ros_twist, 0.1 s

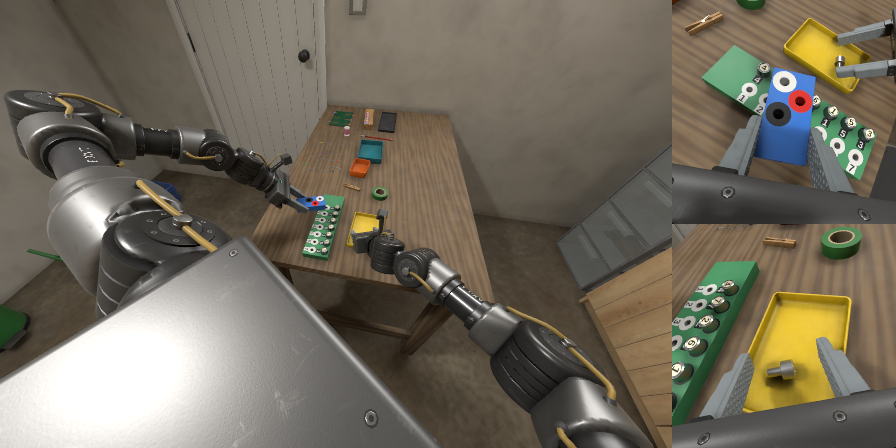R 506 335 33, 46 68 -57, 82 -57 0, 64. L 409 513 105, 55 -38 -74, -57 -82 0, 45. Camera 105 57 610, 47 47 -75, 71 -70 0

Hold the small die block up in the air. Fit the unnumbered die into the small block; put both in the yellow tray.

right_twist: {linear: {x: -0.008, y: -0.087, z: 0.097}, angular: {x: -0.03, y: 0.00, z: 0.27}}
right_gripper: {position: 0.064}
left_twist: {linear: {x: 0.079, y: -0.129, z: 0.026}, angular: {x: 0.00, y: 0.01, z: -0.36}}
left_gripper: {position: 0.035}
